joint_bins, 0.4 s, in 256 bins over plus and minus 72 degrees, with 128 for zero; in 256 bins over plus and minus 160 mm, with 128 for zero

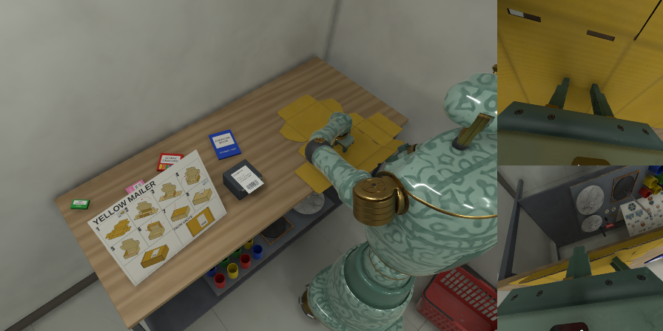R joints 1 60 -46 128 24 -58 75, 337 -229 825, 54 23 -81, -20 97 14, 0. L joints 71 -3 -100 54 96 -61 -2, 495 -92 817, 7 -31 -95, 98 20 0, 40. Torso joints 375. Base. Camera -220 761 2057, 52 -28 -80, -46 -89 1

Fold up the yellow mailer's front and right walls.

141 126 130 130 147 116 125 0 128 128 128 128 128 128 128 95 128 128 128 128
